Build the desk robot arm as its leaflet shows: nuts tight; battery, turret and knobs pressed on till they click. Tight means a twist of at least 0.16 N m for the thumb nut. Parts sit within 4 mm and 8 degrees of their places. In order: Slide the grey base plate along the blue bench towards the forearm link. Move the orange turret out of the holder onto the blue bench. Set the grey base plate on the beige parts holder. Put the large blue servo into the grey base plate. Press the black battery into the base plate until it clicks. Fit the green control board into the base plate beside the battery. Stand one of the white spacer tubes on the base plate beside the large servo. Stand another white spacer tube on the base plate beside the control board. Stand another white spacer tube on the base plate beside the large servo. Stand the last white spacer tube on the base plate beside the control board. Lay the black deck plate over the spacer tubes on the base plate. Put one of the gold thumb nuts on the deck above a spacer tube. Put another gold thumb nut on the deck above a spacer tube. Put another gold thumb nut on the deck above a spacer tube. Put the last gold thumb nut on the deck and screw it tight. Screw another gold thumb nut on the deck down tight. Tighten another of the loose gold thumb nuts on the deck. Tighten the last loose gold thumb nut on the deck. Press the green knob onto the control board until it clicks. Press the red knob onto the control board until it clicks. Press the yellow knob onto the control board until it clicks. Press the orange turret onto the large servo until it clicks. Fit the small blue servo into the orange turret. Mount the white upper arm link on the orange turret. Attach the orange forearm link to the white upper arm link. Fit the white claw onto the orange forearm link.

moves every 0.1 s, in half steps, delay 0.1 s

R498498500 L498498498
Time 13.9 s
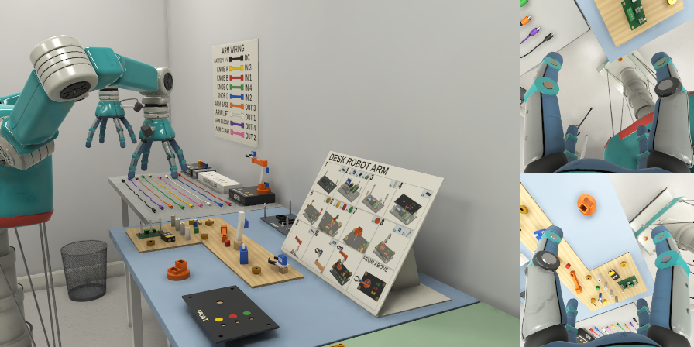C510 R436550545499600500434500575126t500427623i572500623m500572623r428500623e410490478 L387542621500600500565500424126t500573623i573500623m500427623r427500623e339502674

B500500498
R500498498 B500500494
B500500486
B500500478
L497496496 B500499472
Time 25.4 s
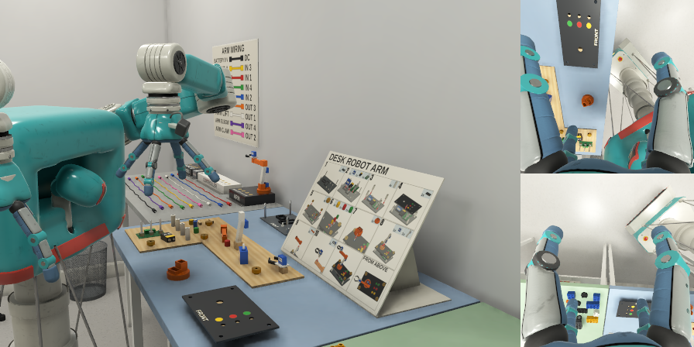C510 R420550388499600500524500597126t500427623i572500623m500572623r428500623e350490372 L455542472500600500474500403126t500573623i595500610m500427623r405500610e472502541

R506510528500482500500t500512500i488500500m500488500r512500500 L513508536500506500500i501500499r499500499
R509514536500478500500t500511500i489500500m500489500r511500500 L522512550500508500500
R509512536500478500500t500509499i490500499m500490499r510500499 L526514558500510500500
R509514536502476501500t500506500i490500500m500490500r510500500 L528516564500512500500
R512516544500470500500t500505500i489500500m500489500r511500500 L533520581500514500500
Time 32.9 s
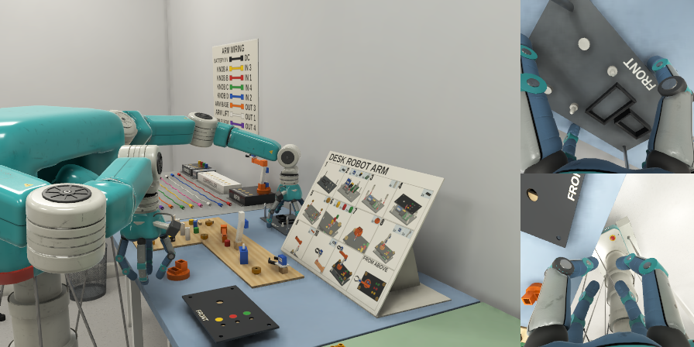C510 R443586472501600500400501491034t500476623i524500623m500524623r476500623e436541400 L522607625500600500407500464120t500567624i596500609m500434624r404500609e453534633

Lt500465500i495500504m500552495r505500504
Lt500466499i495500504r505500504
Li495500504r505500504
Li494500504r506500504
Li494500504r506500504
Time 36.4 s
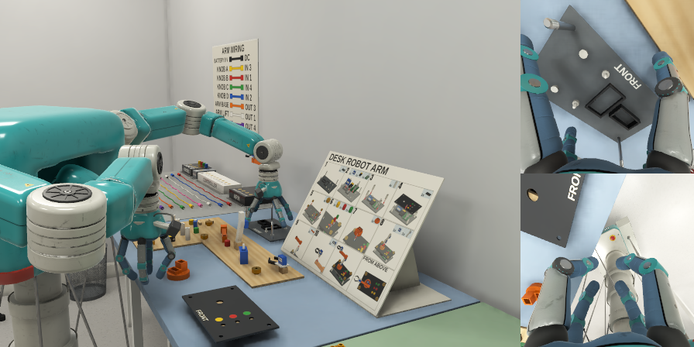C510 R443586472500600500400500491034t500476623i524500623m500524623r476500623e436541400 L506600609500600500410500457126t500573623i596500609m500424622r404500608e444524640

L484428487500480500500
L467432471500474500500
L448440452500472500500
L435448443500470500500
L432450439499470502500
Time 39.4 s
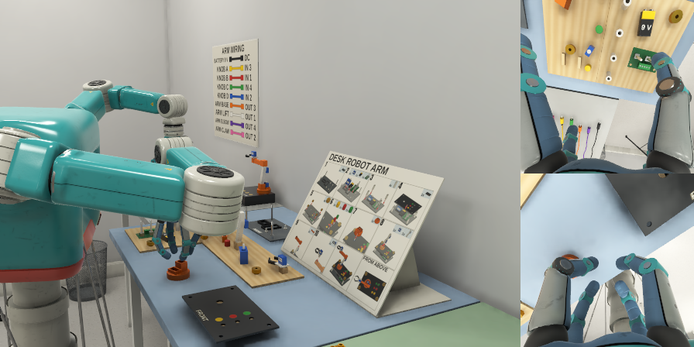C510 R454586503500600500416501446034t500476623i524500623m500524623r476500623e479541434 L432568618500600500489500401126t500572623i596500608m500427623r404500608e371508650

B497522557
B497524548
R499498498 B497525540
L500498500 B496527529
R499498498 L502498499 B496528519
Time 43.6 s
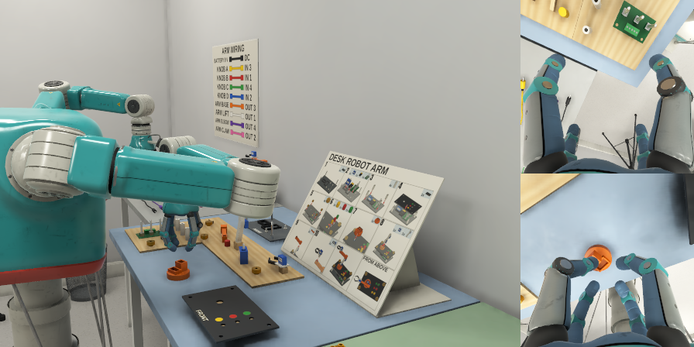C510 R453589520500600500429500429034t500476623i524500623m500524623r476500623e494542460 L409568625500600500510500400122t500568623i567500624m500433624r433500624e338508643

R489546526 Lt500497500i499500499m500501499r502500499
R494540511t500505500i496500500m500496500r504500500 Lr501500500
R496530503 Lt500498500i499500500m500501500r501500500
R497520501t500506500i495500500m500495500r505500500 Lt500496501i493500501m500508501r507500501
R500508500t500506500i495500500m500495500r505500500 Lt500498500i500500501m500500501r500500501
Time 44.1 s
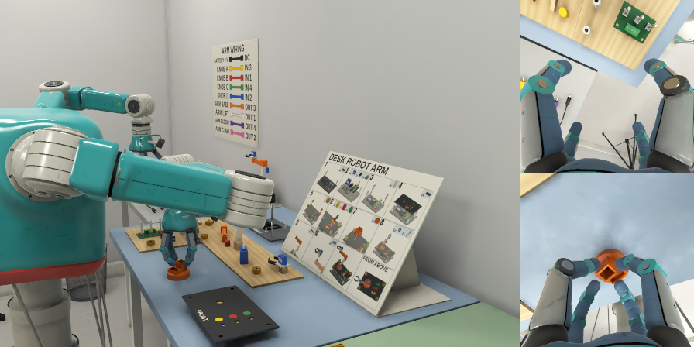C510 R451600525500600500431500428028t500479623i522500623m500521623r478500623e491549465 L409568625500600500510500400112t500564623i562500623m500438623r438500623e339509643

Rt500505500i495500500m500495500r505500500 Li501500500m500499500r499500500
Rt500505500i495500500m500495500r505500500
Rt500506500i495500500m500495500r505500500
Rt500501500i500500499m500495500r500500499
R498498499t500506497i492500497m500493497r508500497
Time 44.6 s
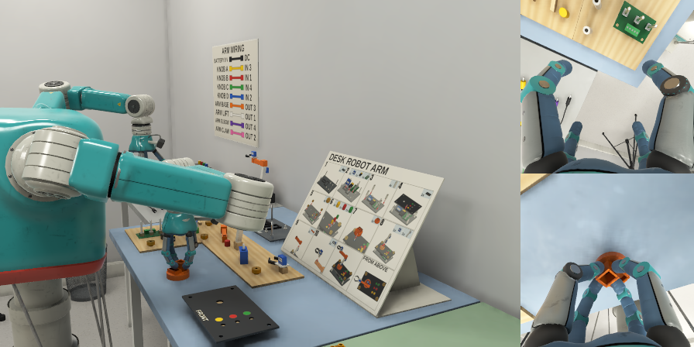C510 R451601525500600500431500428016t500486624i517500624m500516623r483500624e491549464 L409568625500600500510500400110t500561623i562500623m500438623r438500623e339509643

Rt500515490i478500487m500480487r522500487
Rt500524483i467500476m500469476r533500476
Rt500526481i465500472m500466472r535500472
Rt500525482i465500473m500467473r534500473
Ri466500474r534500474
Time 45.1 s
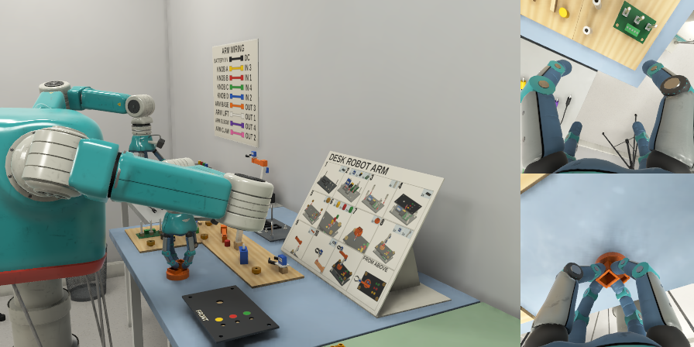C510 R451601525500600500431500428012t500488623i515500622m500513622r485500622e491549464 L409568625500600500510500400110t500561623i562500623m500438623r438500623e339509643

hold
hold
R498482499500496500500 Lt500492500i491500500m500508500r508500500
R501468498501490498500 Lt500488500i488500500m500512500r512500500
R517466489501480498500 Li488500500m500512500r512500500
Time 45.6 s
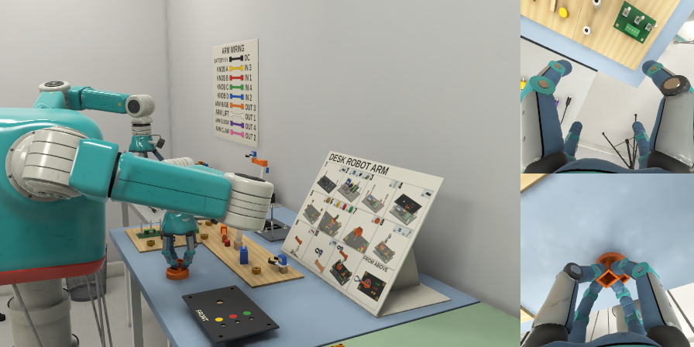C510 R451600525500600500431500427012t500488623i515500622m500513622r485500622e491549465 L409568625500600500510500400107t500560623i560500623m500439623r439500623e339509643

R535470478500468500500 Lt500493500i488500500m500512500r512500500
R550478470500462500500 Li488500500m500512500r512500500
R556486467500462500500 Lt500497500i488500500m500512500r512500500
R560488464500464500500 Lt500495500i489500500m500511500r511500500
R561488462500462500500 Lt500492500i495500500m500505500r505500500
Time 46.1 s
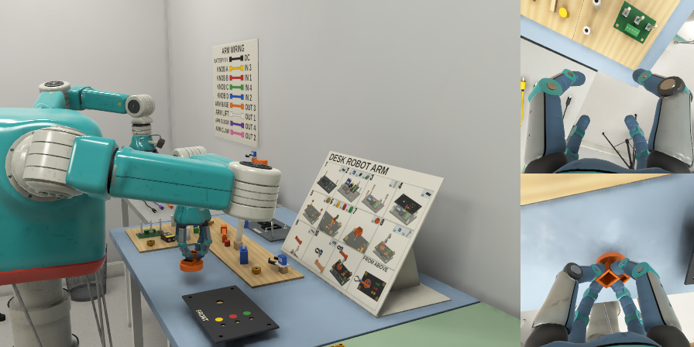C510 R461594519501600501455501411012t500488623i515500622m500513622r485500622e495542455 L409568625500600500510500400077t500548623i542500623m500458623r458500623e339509643

R560488464500462500500 Lt500491500i496500500m500504500r504500500
R560488464500462500500 Lt500498499i495500499m500505499r505500499
R560488464500462500500 Lt500490498i481500495m500519495r519500495
R561488462498462499500 Lt500497500i499500500m500501500r502500500
R561488462498462499500 Lt500488498i489500497m500512497r512500497
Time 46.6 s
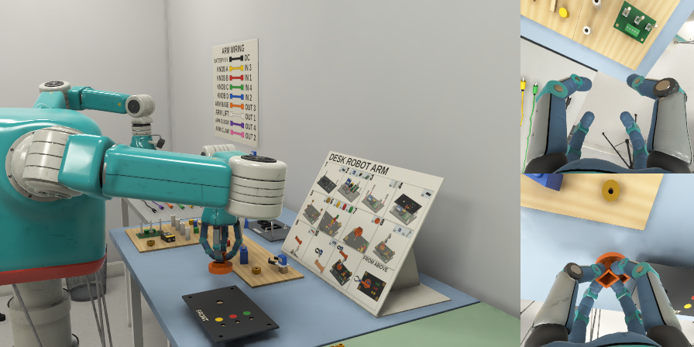C510 R478591510500600501488501401012t500488623i515500622m500513622r485500622e496537439 L409568625500600500510500400057t500539623i531500622m500469622r468500622e339509643

R560488464500462500500 Lt500500501i509500502m500491502r491500502
R563490463500462500500
R561494462501462498500 Lm500491502r491500502
R553504469501460498500
R537516477498462499500
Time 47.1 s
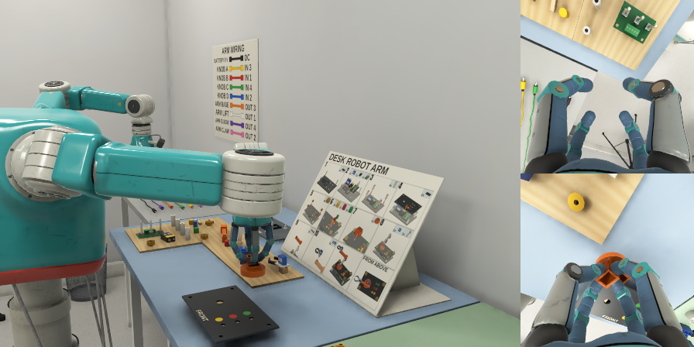C510 R495589500500600501524501403012t500488623i515500622m500513622r485500622e495533427 L409568625500600500510500400055t500535623i533500623m500467623r467500623e339509643

R521530486498464499500
R507540495500468500500
R499536497500480500500
R498524499501490498500
R498510499
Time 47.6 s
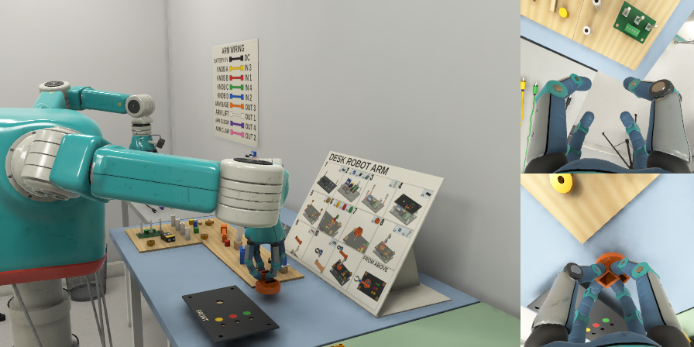C510 R500598497500600500551500414012t500488623i515500622m500513622r485500622e494536425 L409568625500600500510500400056t500535623i535500623m500465623r466500623e339509643

hold
hold
R499498502
R499502502499500502500
R500504500
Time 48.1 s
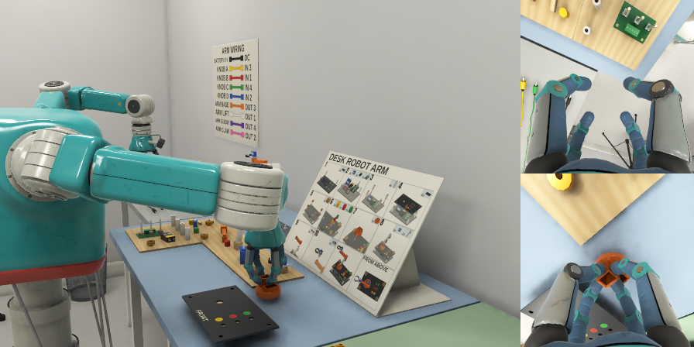C510 R500600497501600500553500415012t500488623i515500622m500513622r485500622e494537424 L409568625500600500510500400056t500535623i535500623m500465623r466500623e339509643

R500506500
R500506500
R498506499
R498506499
R498506499
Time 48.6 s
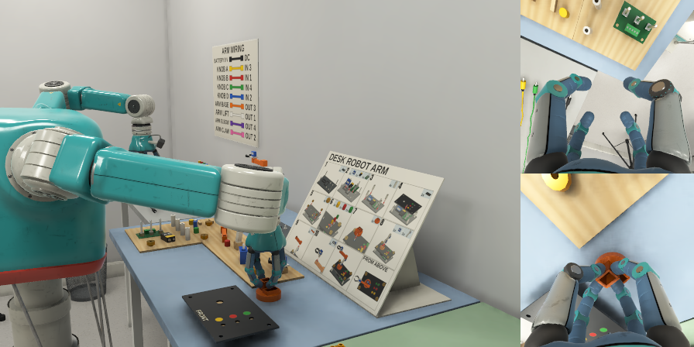C510 R501602497500600500553500415012t500488623i515500622m500513622r485500622e494538425 L409568625500600500510500400056t500535623i535500623m500465623r466500623e339509643

R498498499
hold
hold
hold
hold
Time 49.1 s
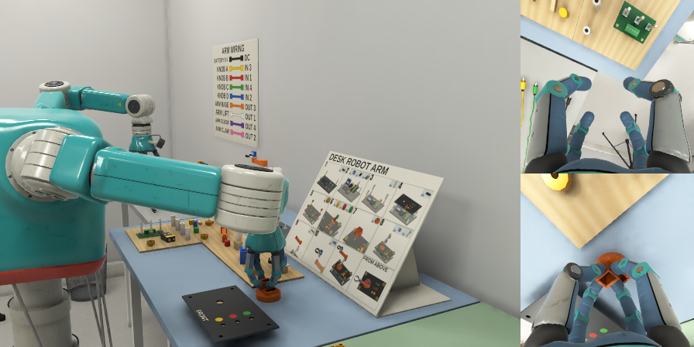C510 R500602497500600500553500415012t500488623i515500622m500513622r485500622e494538425 L409568625500600500510500400056t500535623i535500623m500465623r466500623e339509643

hold
Rt500514492i479500488m500479488r521500488 Lt500492500i493500500m500508500r508500500
Rt500501499i498500499m500498499r502500499 Lt500488500i489500500m500512500r512500500
Rt500499500i501500500m500501500r499500500 Lt500488500i489500500m500512500r512500500
R498498499t500498500i502500500m500502500r498500500 Lt500496500i494500500m500506500r503500500
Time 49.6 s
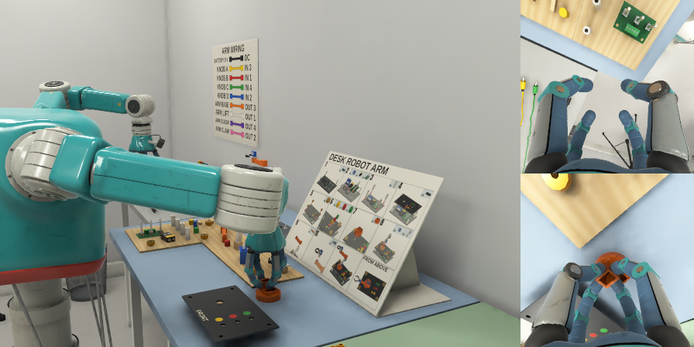C510 R500602497500600500553500415013t500487623i515500623m500514623r485500623e494538425 L409568625500600500510500400045t500529623i530500623m500471623r471500623e339509643

Rt500497500i503500500m500503500r497500500 Lt500493497i490500497m500511496r511500496
Rt500494500i505500500m500505500r495500500 Lt500497500i498500500m500503500r503500500
Rt500493500i506500500m500506500r495500500 Lt500496499i494500498m500506498r507500498
R500496500t500495500i503500500m500504500r497500500 Lt500488495i483500492m500517492r517500492
Rt500498500i501500500 Lt500499500i499500500m500501500r501500500
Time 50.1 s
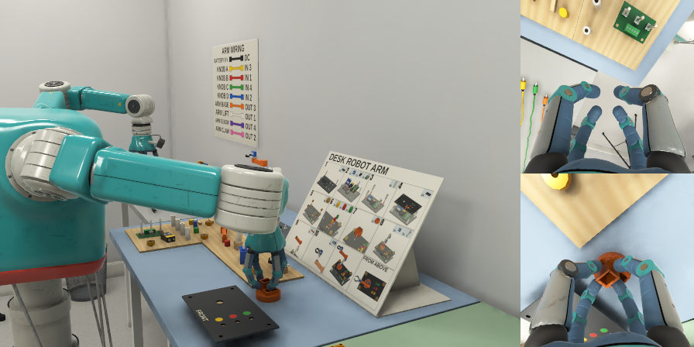C510 R500602497500600500553500415025t500480623i521500623m500519623r480500623e494538425 L409568625500600500510500400026t500520622i521500622m500481622r481500622e339509643

Lt500493497i491500496m500510496r510500496
Lt500506504i508500505m500490505r491500505
Rm500501500
Lt500506503m500491504
hold
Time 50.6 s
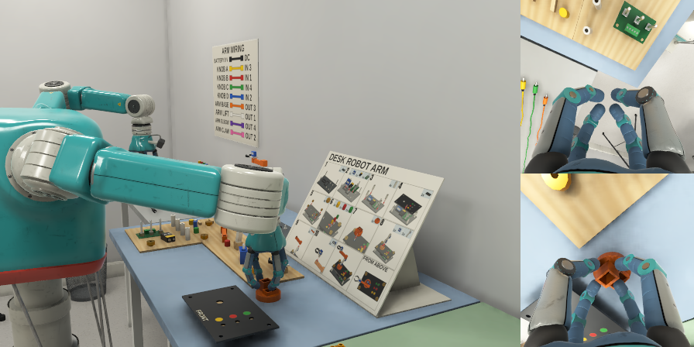C510 R501602497500600500553500415029t500478623i522500623m500521623r479500623e494538425 L409568625500600500510500400019t500517622i516500622m500485622r485500622e339509643

R498490499t500501500i498500500m500498500r502500500 L506498501501496498500
R498474499500502500500t500507498i491500497m500491497r509500497 L522502501502490496500r499500500
R499458502503510499500t500502499i498500499m500498499r502500499 L546506504501482494500
R500448509506522497500t500507497i490500496m500491496r510500496 L566510508502474492500
R502450526507532495500t500498501i503500502m500503502r497500502 L581514509503468490500
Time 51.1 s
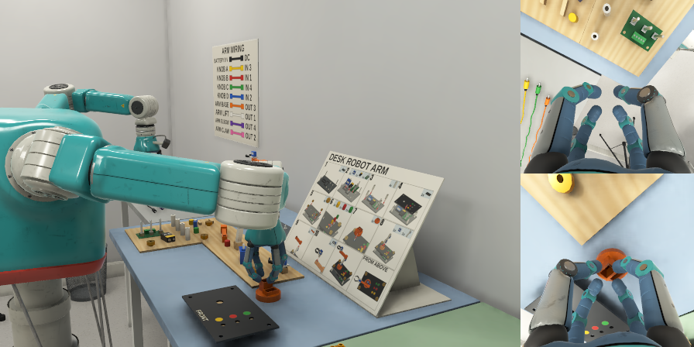C510 R500597497500600501550501414021t500482622i517500621m500517621r483500621e494536424 L415569625503600501517501401026t500520623i519500623m500481623r481500623e343512645

R504464552509536496500i503500502 L587514508504464488500
R504478573511536497500 L587514508502464488500
R504486577511536497500 L586514509500464487500
R504488577511536497500 L584514509500464487500
R504488577511536497500 L586514509500466487500
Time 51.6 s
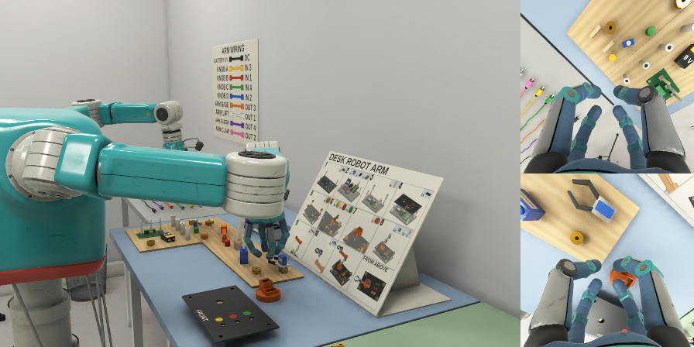C510 R502589512505600509520507402025t500481623i519500623m500519623r481500623e496535434 L438574628512599505548499412026t500520623i519500623m500481623r480500623e363523648

R505488575513536498500 L586514509500466487500
R505488575514534499500 L587512508499466486500
R503488574513534500500 L585512507499466486500
R502486576513536500500 L584514509499466486500
R504488577513536500500 L586514509497466485500
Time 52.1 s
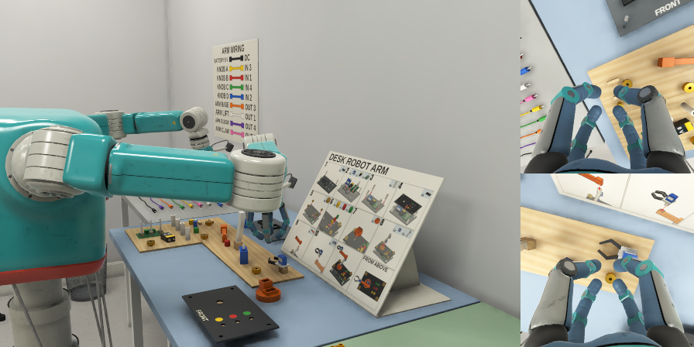C510 R503586533510598517487518403025t500481623i519500623m500519623r481500623e496536451 L462578631521597509573491433026t500520623i519500623m500481623r480500623e381531645

R504488577513534500500 L587514508497466485500
R503488574513534500500 L585512507495466484500
R503488574515534501500 L584514509495466484500
R504488577517534502500 L586514509495466484500
R505488575516534504500 L584514509495468484500
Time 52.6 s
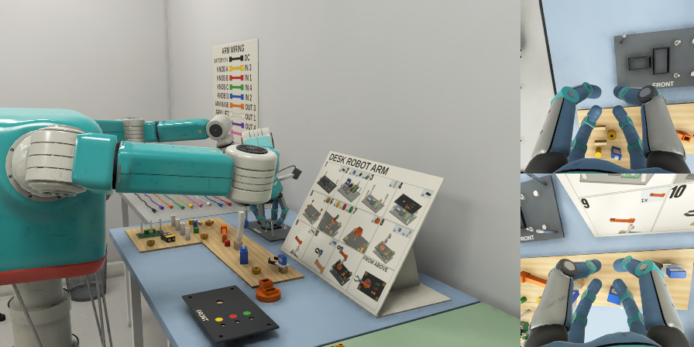C510 R505584554516596525456530415025t500481623i519500623m500519623r481500623e492537468 L486583633530594513589477460026t500520623i519500623m500481623r480500623e398537637

R505488575516534504500 L578510507495472484500
R504488577516534504500 L565508505494474486500
R503488574516532504500 L550506504495480488500
R503488574518532505500 L535504503498488492500
R504498565518532505500 L520500501500492496500
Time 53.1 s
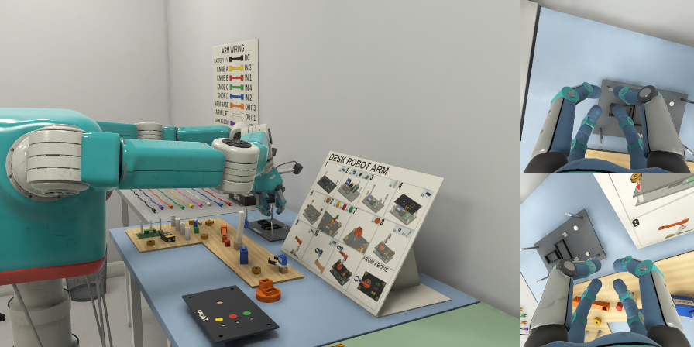C510 R507581575520592533431537439025t500481623i519500623m500520623r481500623e484536486 L506587635538591517592464485026t500520623i519500623m500481623r480500623e413539625

R501514548518532505500
R500524530516526504500
R500524513512518504500
R500516504506510501500
R498506499502504501500
